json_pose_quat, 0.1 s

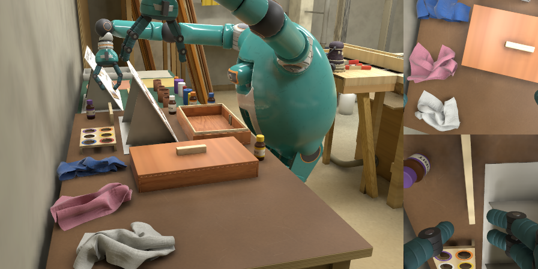R 647 -189 140, 0 30 -95, -100 0 0, 33, tips 0 -26 145, 12 24 147, -12 24 147. L 549 454 357, 13 -12 -99, -98 -19 -10, 126, tips 0 75 145, 12 -74 147, -12 -74 147. Base. Camera 685 1407 502, -24 -91 -34, -97 26 0
{"right": {"position": [0.647, -0.189, 0.140], "rotation": [0.108, -0.698, 0.700, 0.105], "gripper": 0.033, "thumb": [0.000, -0.026, 0.145], "index": [0.012, 0.024, 0.147], "middle": [-0.012, 0.024, 0.147]}, "left": {"position": [0.549, 0.454, 0.357], "rotation": [0.004, 0.767, -0.636, 0.086], "gripper": 0.126, "thumb": [0.000, 0.075, 0.145], "index": [0.012, -0.074, 0.147], "middle": [-0.012, -0.074, 0.147]}, "base": [0.000, 0.000, 0.000]}

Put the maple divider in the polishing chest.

{"right": {"position": [0.647, -0.189, 0.131], "gripper": 0.024, "thumb": [0.000, -0.019, 0.143], "index": [0.012, 0.018, 0.145], "middle": [-0.012, 0.018, 0.145]}}
